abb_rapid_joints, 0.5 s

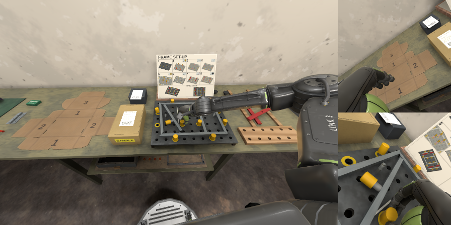R joints 102 46 -124 110 50 -43 70, 510 -169 888, 1 -1 -100, 96 29 1, 16, tips 14 31 123, 23 65 125, 6 60 124, -9 41 57, -21 40 52. L joints 74 107 -34 120 104 -86 20, 303 431 1178, 0 0 -100, -100 0 0, 96, tips 15 12 123, 21 -106 124, 4 -106 125, -13 -107 122, -28 -104 102. Torso joints 418. Base. Head -10 45. Camera 101 -13 1390, 70 -12 -71, -18 -98 0
T_ROB_R: MoveAbsJ [101.8,45.8,-123.7,110.0,49.7,-42.9,69.9], vmax, fine, tool0;
T_ROB_R: g_MoveTo 16.2;
T_ROB_R: Set_thumb [14.2,31.4,123.4];
T_ROB_R: Set_index [23.3,64.8,125.1];
T_ROB_R: Set_middle [6.4,60.3,123.5];
T_ROB_R: Set_ring [-9.4,41.1,57.4];
T_ROB_R: Set_little [-21.3,40.3,52.1];
T_ROB_L: MoveAbsJ [74.0,107.4,-34.4,120.3,103.8,-86.4,19.7], vmax, fine, tool0;
T_ROB_L: g_MoveTo 96.0;
T_ROB_L: Set_thumb [15.1,12.0,123.1];
T_ROB_L: Set_index [21.1,-105.7,124.2];
T_ROB_L: Set_middle [4.0,-106.2,125.3];
T_ROB_L: Set_ring [-12.5,-106.9,121.5];
T_ROB_L: Set_little [-28.1,-104.4,102.2];
Set_torso [418.1];
Set_base [0.0,0.0,0.0];
Set_head [-10.1,44.9];

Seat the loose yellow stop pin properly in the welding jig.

T_ROB_R: MoveAbsJ [101.9,46.1,-123.9,109.9,50.2,-42.6,69.3], vmax, fine, tool0;
T_ROB_R: g_MoveTo 1.2;
T_ROB_R: Set_thumb [16.8,44.8,119.5];
T_ROB_R: Set_index [22.1,56.1,122.8];
T_ROB_R: Set_middle [6.3,56.6,122.2];
T_ROB_R: Set_ring [-10.1,43.6,55.4];
T_ROB_R: Set_little [-21.5,41.9,50.7];
Set_base [-0.1,-0.2,0.0];
Set_head [-10.0,44.9];
